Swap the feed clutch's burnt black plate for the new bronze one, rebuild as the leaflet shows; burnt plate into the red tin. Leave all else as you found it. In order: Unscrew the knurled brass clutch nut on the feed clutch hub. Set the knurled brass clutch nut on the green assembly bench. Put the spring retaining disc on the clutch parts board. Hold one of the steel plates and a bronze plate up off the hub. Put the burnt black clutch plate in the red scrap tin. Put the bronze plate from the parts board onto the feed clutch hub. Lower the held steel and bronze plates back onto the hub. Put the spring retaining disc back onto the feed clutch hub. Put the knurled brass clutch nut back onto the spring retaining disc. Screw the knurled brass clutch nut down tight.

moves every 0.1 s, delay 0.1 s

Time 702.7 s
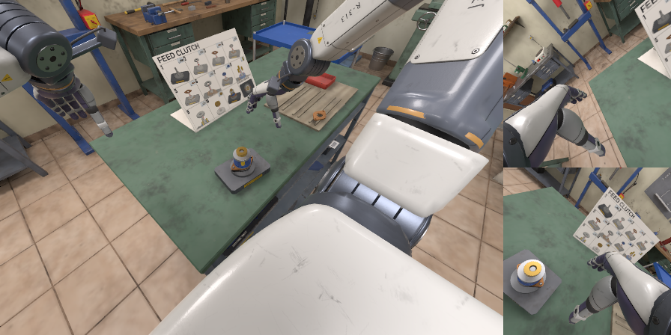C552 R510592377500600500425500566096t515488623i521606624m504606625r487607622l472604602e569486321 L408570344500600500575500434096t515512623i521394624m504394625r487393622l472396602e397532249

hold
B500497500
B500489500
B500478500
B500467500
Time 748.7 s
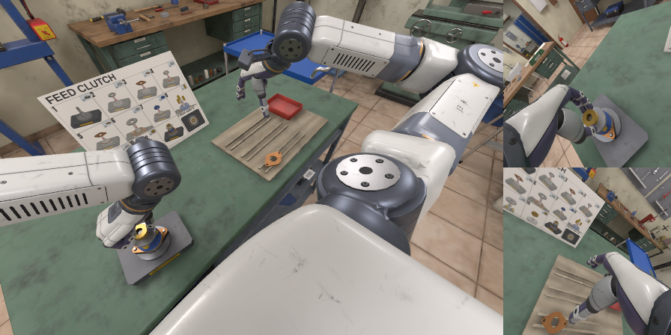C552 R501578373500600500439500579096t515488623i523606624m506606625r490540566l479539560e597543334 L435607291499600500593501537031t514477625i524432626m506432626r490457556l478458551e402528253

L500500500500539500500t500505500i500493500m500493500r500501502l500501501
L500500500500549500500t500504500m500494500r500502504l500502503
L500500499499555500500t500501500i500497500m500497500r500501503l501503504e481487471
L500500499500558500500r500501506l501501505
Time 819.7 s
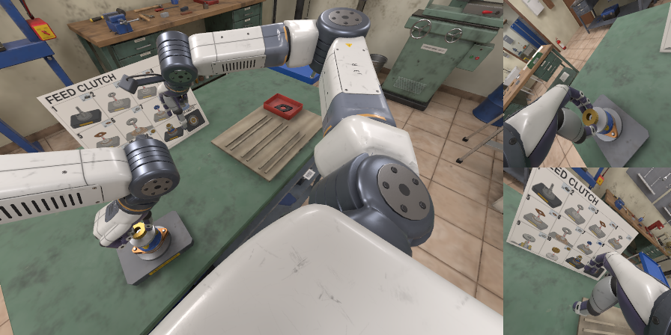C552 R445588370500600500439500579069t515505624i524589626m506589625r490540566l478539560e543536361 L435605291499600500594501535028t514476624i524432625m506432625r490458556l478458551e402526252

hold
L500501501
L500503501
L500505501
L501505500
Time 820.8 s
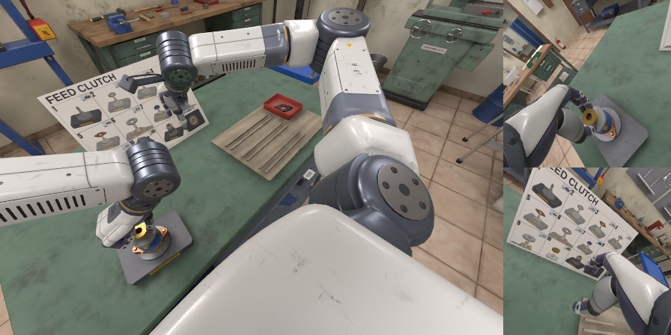C552 R445588370500600500439500579069t515505624i524589626m506589625r490540566l478539560e544536361 L435607291500600500594500535028t514475624i524432625m506432625r490458556l478458551e402527253

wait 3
Le496511500
L501500501e491523499
Le488532498
Le490532498
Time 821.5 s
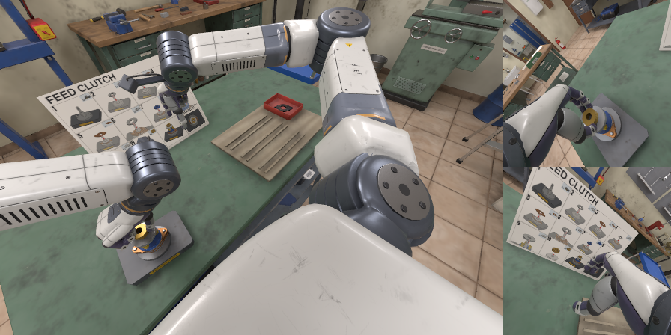C552 R445588370500600500439500579069t515505624i524589626m506589625r490540566l478539560e544536361 L435607292500600500594500535028t514475624i524432625m506432625r490458556l478458551e400531253

L500500500500504500500e492525497
L500500500500516500500e494512495
L500500500500530500500
L500500500500544500500
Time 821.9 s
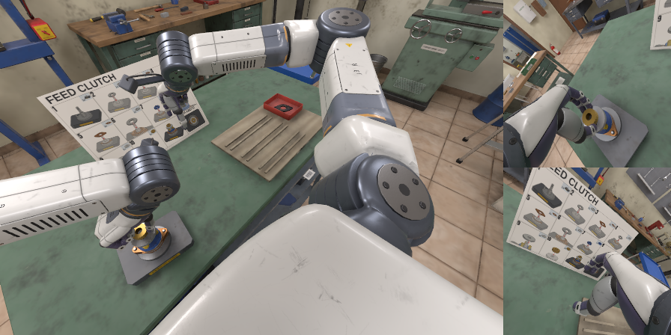C552 R445588370500600500439500579069t515505624i524589626m506589625r490540566l478539560e544536361 L435607291500600499599500515028t515475624i523432625m506432625r490458556l478458551e396540250

L500500501500554500500
L500500501500557500500e477483465
L500500500500558500500
L500500500500557500500e474488450
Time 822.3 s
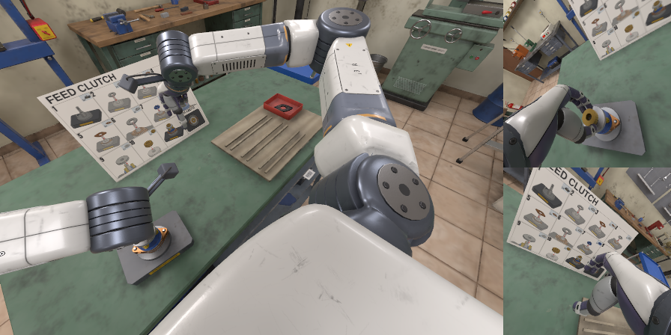C552 R445588370500600500439499579069t515505625i524589626m506589625r490540566l478539560e544536361 L435607292500600499581500441028t514475624i523432625m506432625r490458556l478458551e387534237

L500500500500558499500
L501500500500558499500e479493443
L501500500500556499500
L501501500500549500500
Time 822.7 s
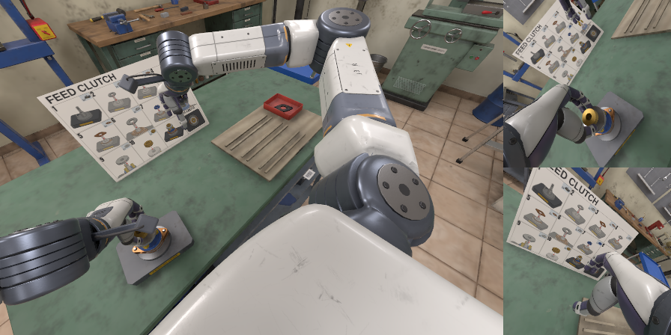C552 R445588370500600500439500579069t515505624i524589626m506589625r490540566l478539560e544536361 L435607291499600499522499403028t515475624i524432625m506432625r490458556l478458551e380532220

L501501500500542499500e499485479
L501501500500538499500
L501500500500533499500
L500500500500530499500
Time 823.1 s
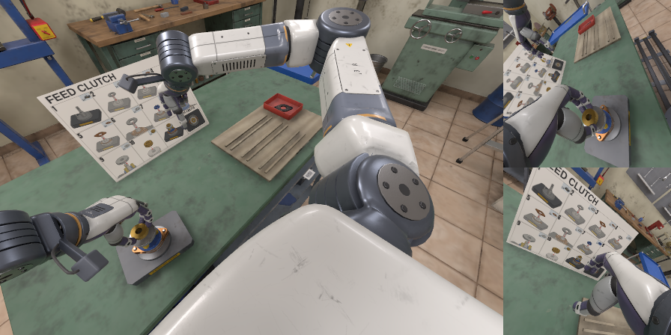C552 R445588370500600500439500579069t515505624i524589626m506589625r490540566l478539560e544536361 L435607291499600499464499407028t514475624i523432625m506432625r490458556l478458551e379526210

L500500501500528500500e494518498
L501500501500528500500e488543497
L501500500500534500500m501506498e487559498
L500500500500541499500e493565508
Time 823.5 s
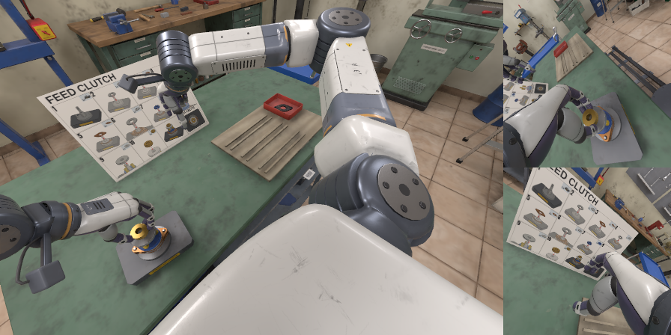C552 R445588370500600500439500579069t515505624i524589626m506589625r490540566l478539560e544536361 L435607292499600500431499428028t515476624i523432625m506433625r490458556l478458551e377531210

L500500500500547499500
L500501500500552500500
L501500500500552500500
L501500500500544500500
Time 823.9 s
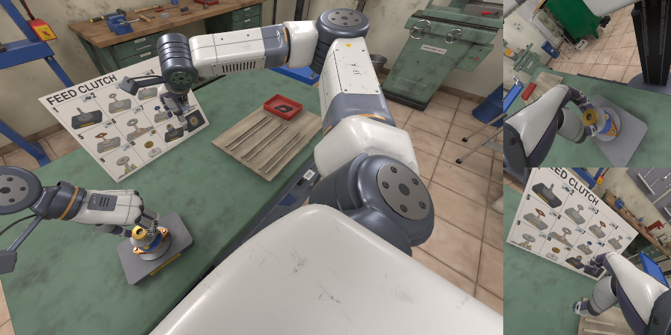C552 R445589370500600500439500579069t515505624i524589626m506589625r490540566l478539560e543536361 L435608292500600500401500487028t515476624i524432625m507432625r490458556l478458551e377552216

L501500500500525500500t500491498i499505499m500504499
L501500500500498501500t500499500i500501500m500501500e500496501
L500501499500473501500t499502500i500498500m500498500e492492479
L499501499500454501500t500503500i500496500m500495500
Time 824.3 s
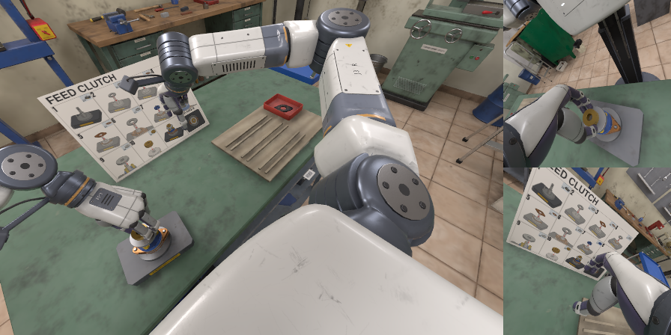C552 R445588370500600500439500579069t515505624i524589626m506589625r490540566l478539560e544535361 L436607291500600500400500508031t515478625i524432626m507432625r490458556l478458551e380553225

L499500500500449500500t501504500i500493500m500493500r500501502l500501501
L500499500501451500500r500501504e492475466
L500499500501456500500t500502500i500497500r500501503l501502505
L500499500501459500500r500501506l501501504e501466486
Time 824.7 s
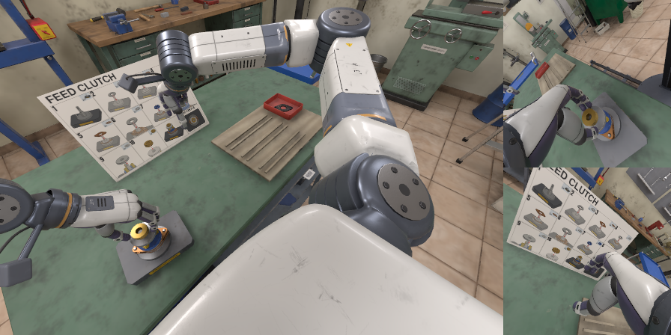C552 R445588370500600500439500579069t515505624i524589626m506589625r490540566l478539560e544536361 L435607292499600499417499444041t515482625i524425626m507425625r490459559l478459552e376548212

L501500500501463500500
L501500499501464500500t500499500r500501504l500500502e501491495
L501500499500464500500r500500502e497519496
L500500500500460500500r500500502l500500502
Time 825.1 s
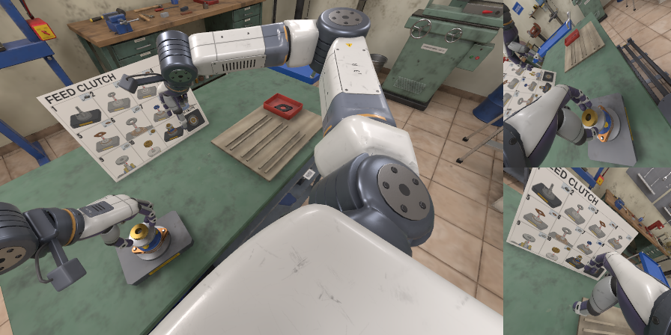C552 R445587370500600500439500579069t515505624i524589626m506589625r490540566l478539560e543536361 L436607291500600499462499407041t515481625i524425626m507425625r490460564l478461557e375540206

L499500501501456500500
L500499502501451500500l500500502
L500499502500446501500
L500499501500443501500
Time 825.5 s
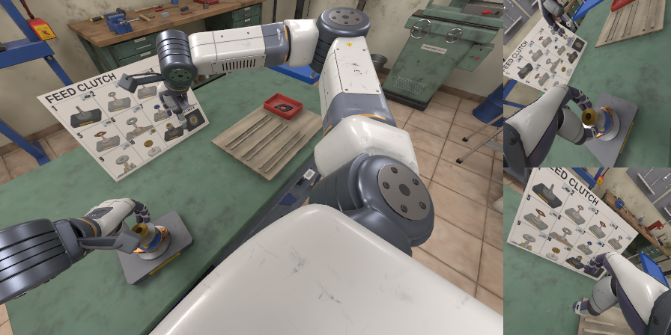C552 R445587370500600500439500579069t515505624i524589626m506589625r490540566l478539560e544536361 L435607291501600500518500402041t515481625i524425626m507425625r490460566l478461559e376545212

L500500501500442501500e521509559
L500501500500442501500e529493561
L501500500499442501500e535469559
L501500500498441501500e538455552
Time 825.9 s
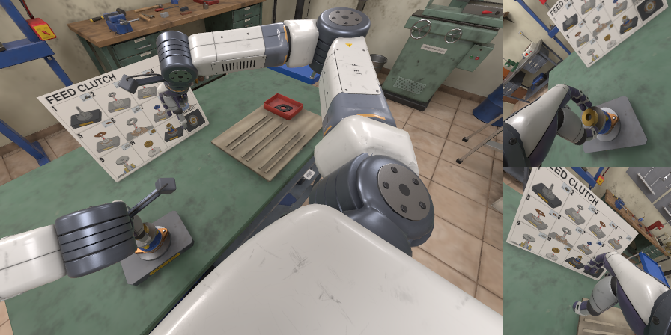C552 R445588370500600500439500579069t515505624i524589626m506589625r490540566l478539560e544535361 L435607291501600501584500445041t515481625i524425626m507425625r490460566l478461559e384548233

L500499500498442501500t500497500i500503500m500502500e540451542
L500499500499448501500t500494500i500506500m500505500e536456530
L499499500499457501500i500506500e527473520
L499499499499472500500t500495500i500506500m500505500
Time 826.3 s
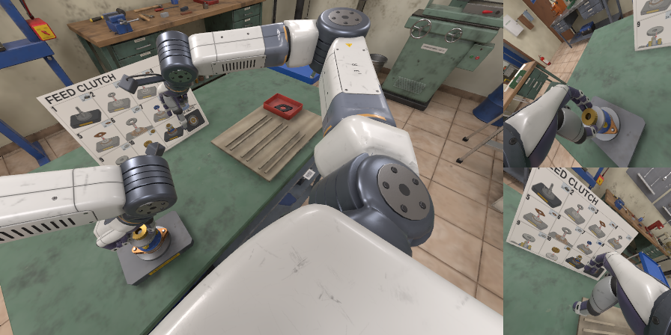C552 R445588370500600500439500579069t515505624i524589626m506589625r490540566l478539560e543536361 L435607292500600501598500518034t515477625i524429626m507428625r490460566l478461559e398530250

L500500499499488500500t500499500i500501500m500501500
Lt501493498i499504499m499503499r500500499
Lt502486496i499506498m499505498r500500497l501500497
Lt502482495i499509498m499507498
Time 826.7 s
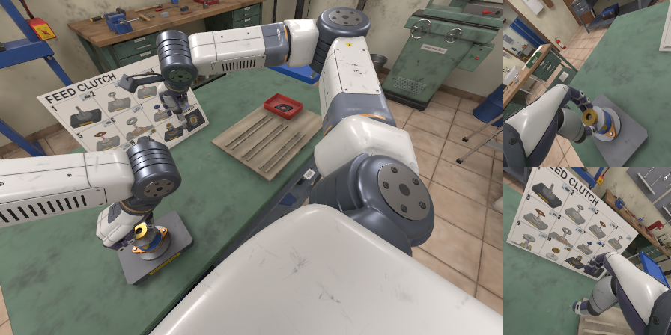C552 R445588370500600500439500579069t515505624i524589626m506589625r490540566l478539560e544536361 L435607291500600500594500535030t515476624i524431626m506430625r490460565l478461559e402528253

Lr500500497
Lt502483496i498510498m500507498r500500497l501499498e495510499
Ll501499498e491519498
L499500500500501500500r500500497l500500498e490521497
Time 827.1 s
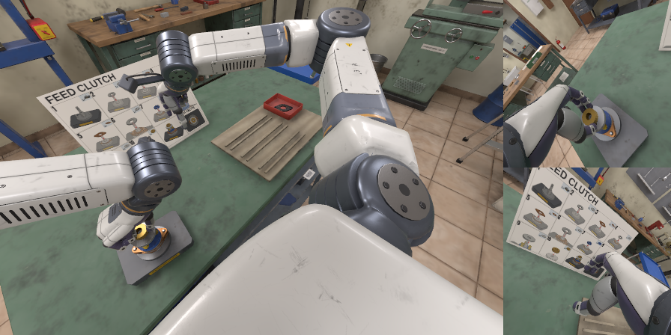C552 R445588370500600500439500579069t515505624i524589626m506589625r490540566l478539560e544536361 L435607291500600500594501535029t515474624i524431626m506430625r490460561l479460555e400532253

L499500500500512500500l500500498e492511495
L500500500500526500500r500499497l500500498
L500500500500541500500
L500500500500551500500l500499498e485483477
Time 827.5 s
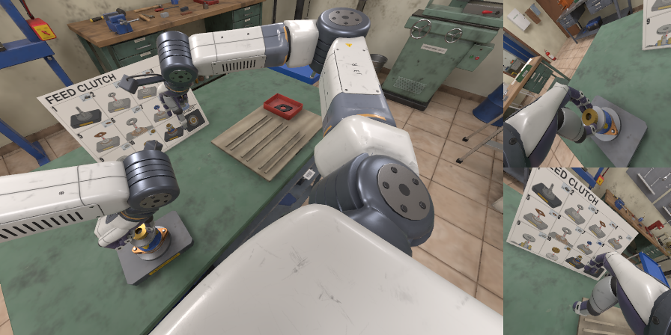C552 R445588370500600500439500579069t515505624i524589626m506589625r490540566l478539560e543536361 L435607292500600500599500511028t515475624i523431626m506431625r490459558l479460553e398535251

L499500500500556500500r499499498
L499500500500558499500e475485458
L499500500500557499500
L500500500500557500500t501483495r500498499l500499499e473494447
